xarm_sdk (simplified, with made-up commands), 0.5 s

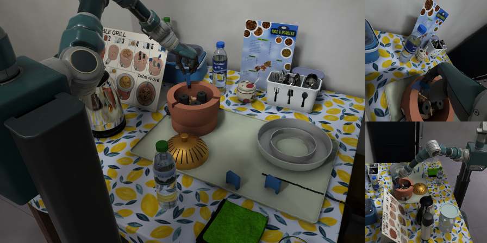R 197 -727 207, 0 0 -100, -64 -77 0, 9, tips 16 34 124, 24 58 126, 7 58 125, -10 43 56, -22 42 51. Base. Camera -560 183 845, 53 -60 -60, -77 -63 -4
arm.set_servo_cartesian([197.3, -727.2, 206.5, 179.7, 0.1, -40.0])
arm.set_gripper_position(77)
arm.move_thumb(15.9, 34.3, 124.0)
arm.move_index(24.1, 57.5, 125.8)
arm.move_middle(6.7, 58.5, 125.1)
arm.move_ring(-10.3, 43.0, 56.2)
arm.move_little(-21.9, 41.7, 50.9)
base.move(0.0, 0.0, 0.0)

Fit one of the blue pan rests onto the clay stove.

arm.set_servo_cartesian([195.4, -732.2, 199.7, 178.6, 0.2, -41.1])
arm.set_gripper_position(0)
arm.move_thumb(19.1, 52.1, 117.4)
arm.move_index(21.9, 47.1, 121.9)
arm.move_middle(6.0, 50.9, 121.5)
arm.move_ring(-10.5, 43.3, 56.1)
arm.move_little(-21.4, 41.6, 50.8)
base.move(-0.1, 0.0, 0.0)
